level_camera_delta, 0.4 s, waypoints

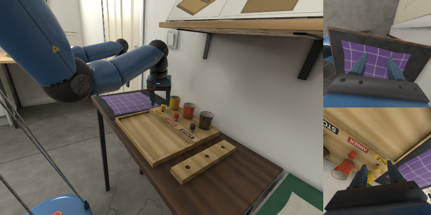R 17 268 622, 13 97 20, -99 10 12, 56. L -214 293 896, 0 100 0, 81 0 58, 56. Base. Camera 359, 3 43 90, 100 -8 0

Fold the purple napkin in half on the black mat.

R433500560484452503500 L500500500 B500500500
